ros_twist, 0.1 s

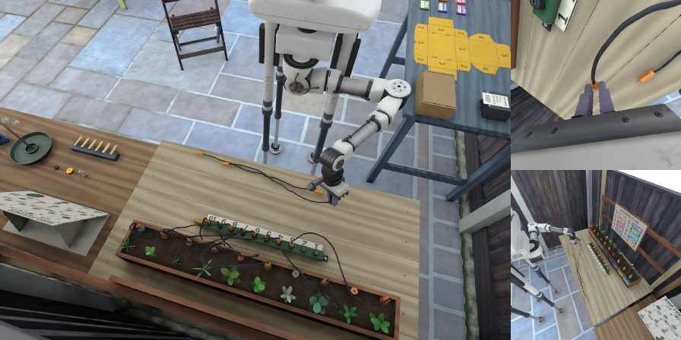R 621 243 108, 20 24 -95, -59 -75 -31, 12. Base. Camera 1146 114 1151, -48 -16 -86, -29 96 -2

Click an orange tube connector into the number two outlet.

twist: {linear: {x: 0.115, y: -0.065, z: 0.023}, angular: {x: -0.44, y: -0.42, z: 0.39}}
gripper: {position: 0.000}
cmd_vel: {linear: {x: 0.000, y: 0.000}, angular: {z: 0.00}}
